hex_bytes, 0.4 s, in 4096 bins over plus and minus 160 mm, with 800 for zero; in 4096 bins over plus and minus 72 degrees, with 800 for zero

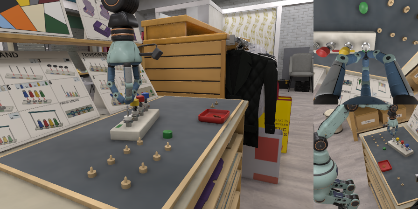R -86 101 567, -1 100 0, -67 -1 -74, 8, tips 0 -12 147, 11 6 146, -10 6 147. Base. Camera 221, -1 21 98, 100 4 0

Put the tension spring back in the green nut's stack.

8017FF8E8800800800FFF800800800800800800800800800800800800
